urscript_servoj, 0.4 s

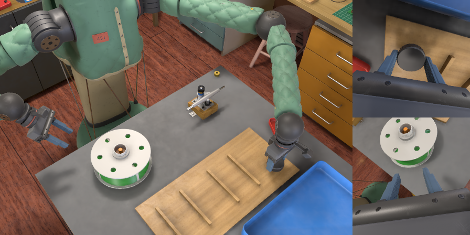R joints -11 74 26 139 -82 68 -10, 530 -354 141, 41 56 -72, 81 -59 0, 51. L joints 92 36 -92 75 -89 89 46, 952 245 42, 0 0 -100, 13 -99 0, 59. Torso joints 541. Camera 1379 -436 1168, -54 34 -77, 53 85 0
servoj([-0.1910, 1.2887, 0.4569, 2.4317, -1.4395, 1.1831, -0.1741]) # right
rq_move(138) # right
servoj([1.5989, 0.6263, -1.6047, 1.3018, -1.5476, 1.5538, 0.8062]) # left
rq_move(118) # left
set_torso([0.541])

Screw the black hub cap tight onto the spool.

servoj([1.6715, 0.6183, -1.5725, 1.3659, -1.5069, 1.6377, 1.0760]) # left
rq_move(133) # left
